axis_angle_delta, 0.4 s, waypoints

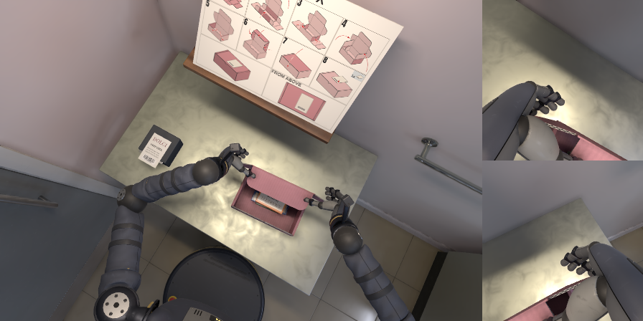R 584 -174 203, 18 70 -69, 65 -61 -45, 82, tips 15 -3 124, 21 94 126, 4 94 126, -13 95 122, -27 96 107. L 590 76 199, 11 -72 -69, -67 -56 48, 82, tips 15 3 124, 21 -94 125, 4 -94 125, -12 -95 122, -28 -96 107. Base. Camera 381 16 1231, 20 8 -98, 40 -92 0

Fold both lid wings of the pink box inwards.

right position: -0.8 -0.1 -1.4; rotation: 0.47 0.67 -0.58 16.5; gripper: 6.8; thumb: -0.2 0.6 0.1; index: 0.0 0.0 0.0; middle: 0.0 0.0 0.0; ring: 0.0 0.0 0.0; little: 0.0 -0.1 0.0
left position: -0.6 0.1 -1.2; rotation: -0.47 0.64 0.61 14.2; gripper: 6.7; thumb: 0.0 -0.5 0.1; index: 0.0 0.1 0.0; middle: 0.0 0.0 0.0; ring: 0.0 0.0 0.0; little: 0.0 0.2 0.1
base: 0.0 0.0 0.1
